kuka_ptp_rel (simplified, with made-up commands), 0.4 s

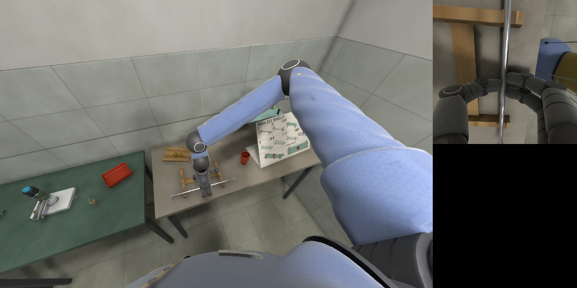R joints 91 16 -120 122 -64 -14 3, 511 4 20, -1 0 -100, -99 -16 1, 5, tips 0 -16 158, 15 11 160, -15 11 160. Torso joints 795. Base. Camera 136 -15 790, 67 -9 -74, -14 -99 0

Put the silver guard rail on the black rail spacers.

PTP_REL {A1 1.28, A2 0.34, A3 0.97, A4 1.24, A5 -0.87, A6 1.18, A7 0.97}
GRIP(0.0)
